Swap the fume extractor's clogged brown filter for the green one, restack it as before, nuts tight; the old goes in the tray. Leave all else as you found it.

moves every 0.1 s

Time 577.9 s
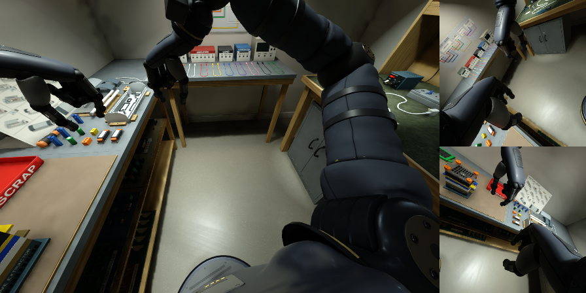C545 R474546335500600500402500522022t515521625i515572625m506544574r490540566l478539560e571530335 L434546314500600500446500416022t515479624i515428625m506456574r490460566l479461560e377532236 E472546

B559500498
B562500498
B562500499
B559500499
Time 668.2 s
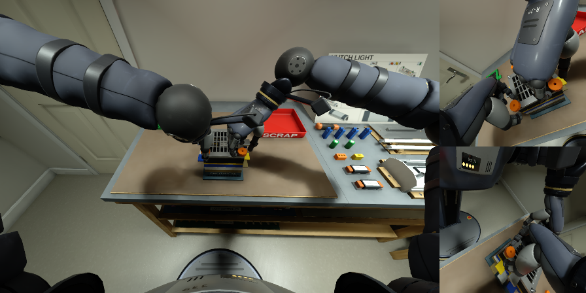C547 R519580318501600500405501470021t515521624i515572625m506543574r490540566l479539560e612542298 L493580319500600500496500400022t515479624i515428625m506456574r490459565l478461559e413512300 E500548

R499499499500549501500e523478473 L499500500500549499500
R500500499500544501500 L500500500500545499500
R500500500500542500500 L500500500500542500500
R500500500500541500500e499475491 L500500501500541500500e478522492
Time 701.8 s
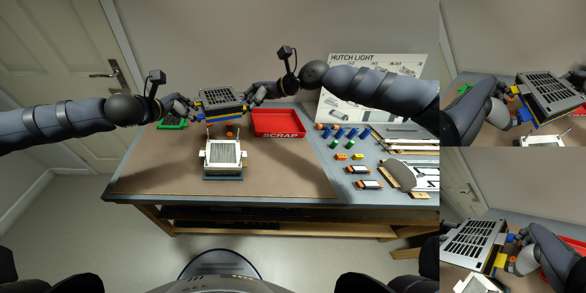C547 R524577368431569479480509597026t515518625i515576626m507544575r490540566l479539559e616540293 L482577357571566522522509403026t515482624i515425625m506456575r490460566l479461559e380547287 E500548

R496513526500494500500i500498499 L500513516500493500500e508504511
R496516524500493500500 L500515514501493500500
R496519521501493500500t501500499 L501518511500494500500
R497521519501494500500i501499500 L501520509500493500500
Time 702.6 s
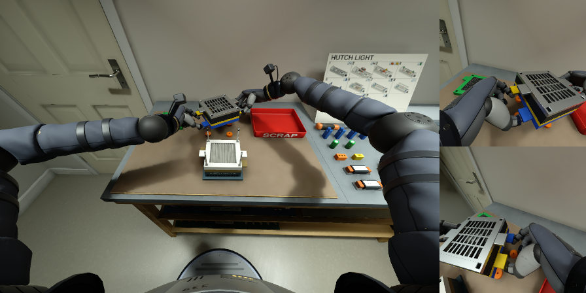C547 R521595385436569465460509591026t515518624i515575625m507544575r490540566l479539559e599556308 L483595366565567536541509409026t515482624i515425625m506456575r490460566l479461559e388557295 E500548

R497523512500494499500t501500501 L502523504500494500500e509512508
R497522510500494499500 L501522503500495500500e509510507
R498521506500496500500 L501520502500496500500
R499518503 L501518501t501499500
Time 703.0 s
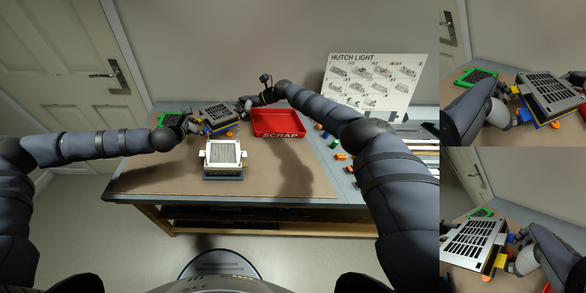C547 R521604389439569461454509588026t515518624i515575625m507544575r490540566l479539559e589563312 L484604368563566540547509412026t515482624i515425625m506456575r490460566l479461559e391563298 E500548

R499515501 L501515500
R500511500 L500511500
R500507499i501499501 L500507500
hold
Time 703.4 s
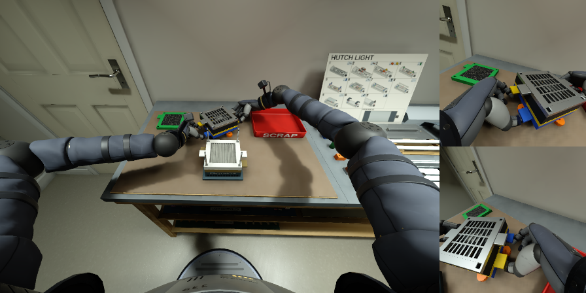C547 R520609389439569461454509588026t515518625i515576626m507544575r490540566l479539559e587567313 L484609368563567540547509412026t515482624i515425625m506456575r490460566l479461559e392566298 E500548

Li499500500
hold
Ri500499500
Lt502499500
hold
R500500500t500501500i501499499 L500501500i501500500
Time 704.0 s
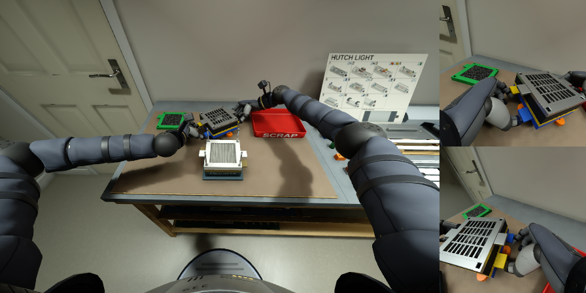C547 R520609389439569461454509588026t515518625i515576626m507544575r490540566l479539559e587567313 L484609368563567540547509412026t515482624i514425625m506456575r490460566l479461559e392566298 E500548

R500502500t500501500 L500503500
R499504499t500500499 L500505500
R499504499t500499500 L501505499
R500503499i500499500 L501505499
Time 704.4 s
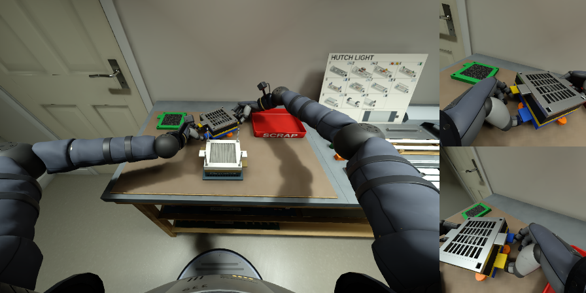C547 R520611389439569461454509588026t515518624i515576625m507544575r490540566l479539559e587567313 L484611368563567540547509412026t515482624i515425625m506456575r490460566l479461559e392567298 E500548

R500503499 L500504500
R500503500t501500500 L500502500
Rt501501500 L499501499t503499499
R502500500 L498500499
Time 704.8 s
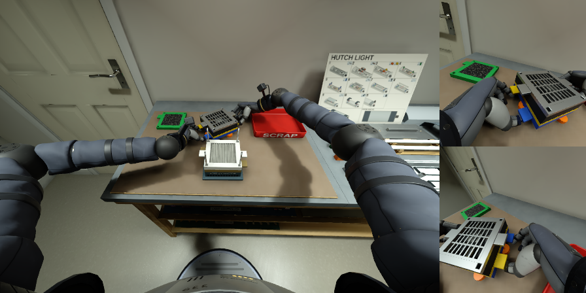C547 R520612390439569461454509588026t515518624i515575625m507544575r490540566l479539559e586568313 L484612368563566540547509412026t515481624i515425625m506456575r490460566l479461559e392568298 E500548

R503499501 L497500498t502499500
R505498502 L496498497
R505497503 L495497496e496495497
R506496504 L495495496t501500500e495493497
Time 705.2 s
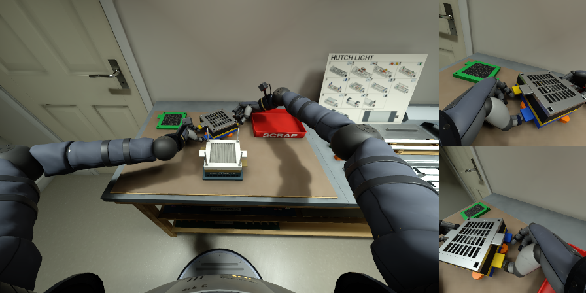C547 R522611391439569461454509588026t515518624i515575625m507544575r490540566l479539559e586568313 L482612367563566540547509412025t516481624i515425625m506456575r490460566l479461559e390568297 E500548

R506494503 L494494496
R505495502 L495495497t499501500
hold
hold
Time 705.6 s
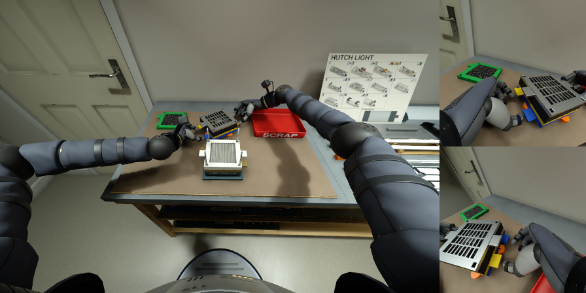C547 R524609392439569461454509588026t515518624i515575625m507544575r490540566l479539559e585567313 L480610366563566540547509412026t516481624i515425625m506456575r490460566l479461559e388566296 E500548

Lt499500500
hold
R503496497501502500500t500505500i500496500 L500498498500502500500t499496500i500505500
R507489490501506500500e532490489 L499493495499506500500
R511482482501508500500t500505500i500496500e544484482 L499489491498508500500t500496500i500505500
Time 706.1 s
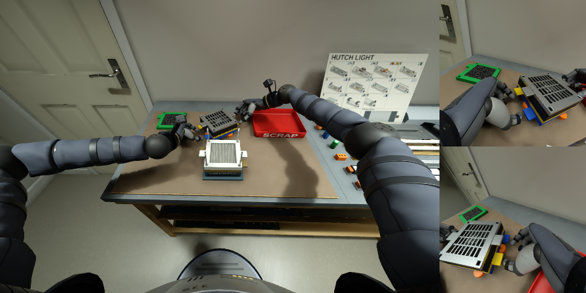C547 R526607389437569465459509591020t515523624i515571625m507544575r490540566l479539559e592565311 L480608365565567536542508410021t515478624i515429625m506456575r490460566l479461559e387565294 E500548

R514477474501509500500t500504500i500496500e548482476 L499487487498509500500t500496500i500505500
R516475468501509500500t500504500i500496500e549478470 L499487483497509499500i500505500
R517476461501508501500t500504500i500496500e547475467 L499486480497509499500t500497500i500505500
R515481455500508501500t500504500i500496500e542478463 L499487476498509500500t500496500i500505500
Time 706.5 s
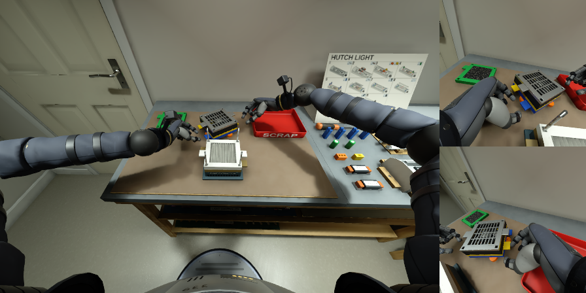C547 R532597377433570474471507595014t516527625i515567625m507544575r490540566l479539559e613556298 L480603358569567526531504405015t515475624i515434625m506456575r490460566l479461559e382559289 E500548

R512488451500508500500t500505500i500496500e538480460 L498490473498510500500i500505500
R509495448500508500500i500496500 L498493470497510500500t500496500i500505500
R507500448500508500500t499504500i500496500 L498497470497509500500t500496500i500505500
R504503449500508500500t499505500i500496500 L499500472498509500500t500496500i501505500
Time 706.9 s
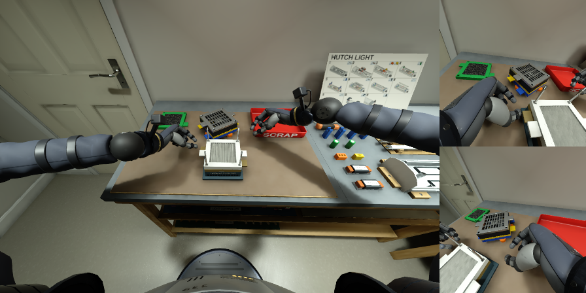C547 R537595353430570486486506599005t515532625i516562625m507544575r490540566l479539559e628548281 L479600343572568512516500401006t515470624i516441626m506456575r490460566l479461559e376555281 E500548

R500507450500508500500i500495500 L500502476498509500500t500496500
R496510454500508500500t500504500i500495500 L501502480497509501500t500496500i500502500
R491513462501508501500t500502500i500499500m500500499r500500499e506504486 L503504483497509501500t500496500e497491495
R489515472501508501500t500502499i500499499e506519491 L504505488498508500500t500499500i500501500
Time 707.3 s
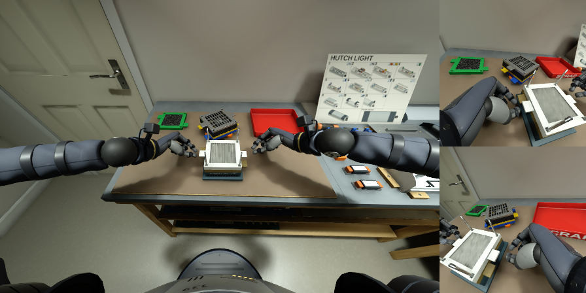C547 R534600334428569496498504600000t515536625i516558625m507544574r490540566l479539559e634549269 L480602334572569500502497400000t515465624i516443626m506456575r490460566l479461559e373554277 E500548

R489513484500506500500i500498500e502523499 L504506493498506500500i500502500m500500499r500500499
R493511493500503500500e498513504 L504506496t500498500i500501500r500499500
R496504498i500499500m500500499r500500499l500500499e499503503 Lt500499500i500501499
R499501499500500500500 L500501500500501500500t500498500i500498500
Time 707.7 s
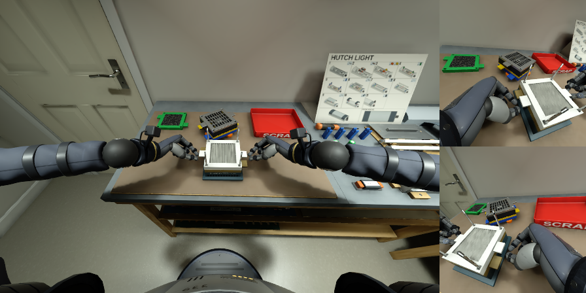C547 R531603331428569499502504600000t515538624i516556625m507544573r490540565l479539559e634554269 L481603332572569496498496400000t515464624i516445625m506456574r490459566l479461559e374554277 E500548

R500500500t500500501m500500501r500500501l500500501 Li500499500m500500501
hold
L500499500
hold
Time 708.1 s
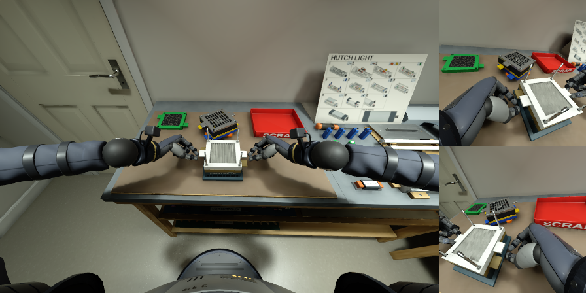C547 R531603331428569499502504600000t515538625i516556625m507544574r490540566l479539560e634554269 L481603332572569495498495400000t516463624i516444625m506456575r490459566l479461559e374553277 E500548

hold
hold
R498500500 L502500500
R496500500 L503501500
R496500500500501500500 L504501501
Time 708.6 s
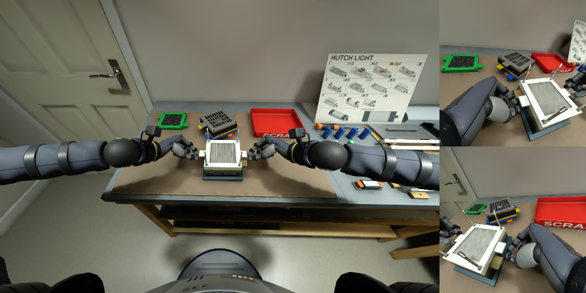C547 R530603331428569499502504600000t515538625i516556625m507544574r490540566l479539560e634554270 L481603332572569495498496400000t516463624i516444625m506456575r490459566l479461559e374554278 E500548

R496500500 L504500501
R496500500 L504500500500501500500
R496500500 L504500500
R496500500 L504500500
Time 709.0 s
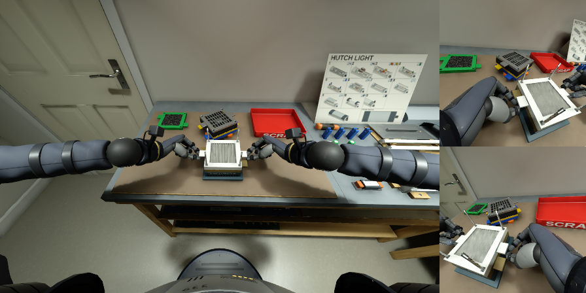C547 R529603331428569499503504600000t515538625i516556625m507544574r490540566l479539560e633555271 L483603332572569494497496400000t516463624i516444625m506456575r490459566l479461559e375554280 E500548

R496500499 L504501501
R497500499 L504500500
R498499500 L503499500i500497501
R498498500t500499500 L502498500i499496501
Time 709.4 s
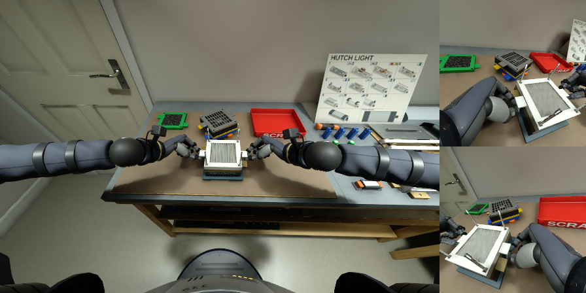C547 R527603331428569499503504600000t515538624i516556625m507544574r490540566l479539560e632555273 L484603333572569495497495400000t515463624i516446625m506456575r490459566l479461559e376554281 E500548

R499497500 L501497500
R500497500 L501497500
R500496500t501499500 L500497500
R500493500t501500500 L500494500
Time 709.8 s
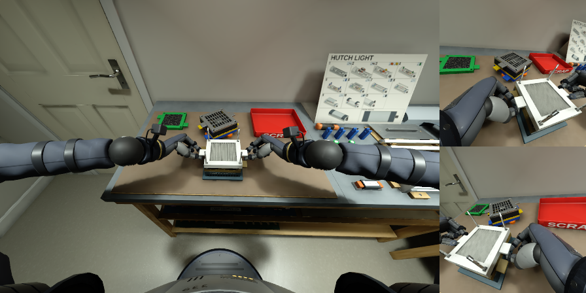C547 R527602331428569499503504600000t515537624i516556625m507544574r490540566l479539560e632555273 L485602333572569495497496400000t515463624i516443626m506456575r490459566l479461559e376553281 E500548

R500490500i500500501 L500489500t500499500i500501500
R500486499 L500485500
R500483499 L500483500
R500485500i500501500 L500485500e499488498
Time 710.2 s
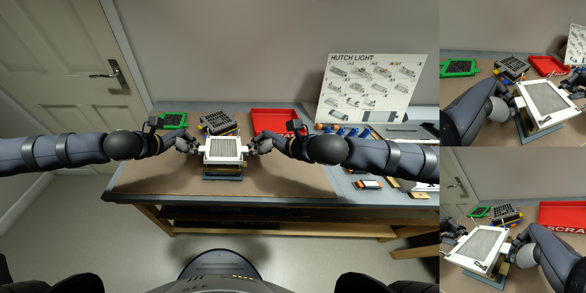C547 R527597331428569499503504600000t515537624i516557626m507544574r490540566l479539560e633552272 L485597333572569494497495400000t515463624i516443626m506456575r490459566l479461559e375550280 E500548

R500488500i500499499e500492499 L500488500
R500493500 L501493499
hold
Ri500499500
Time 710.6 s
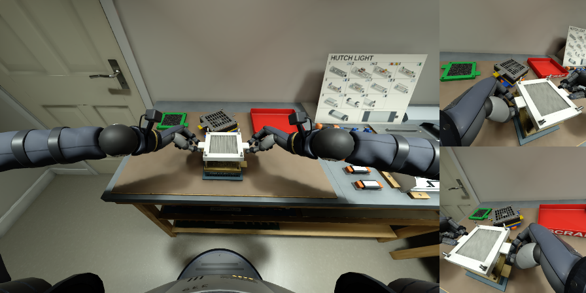C547 R527593331428569499503504600000t515537624i516557625m507544574r490540566l479539560e633550272 L485593333572569495497496400000t515462624i516443626m506456575r490459566l479461559e376547280 E500548

L500500500t500501500
hold
hold
R500495499 L500495500
R500489499 L500489500
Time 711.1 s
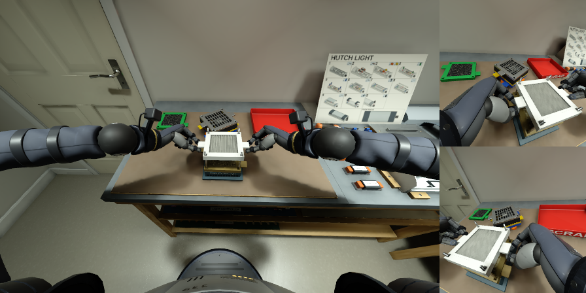C547 R527592331428569499503504600000t515537624i516557626m507544574r490540566l479539560e633550271 L485592333572569494497495400000t515463624i516443626m506456575r490459566l479461559e376547280 E500548

R500483500 L500484500
R500480500 L500481499
R500479500 L500479499
R500479501 L500478500
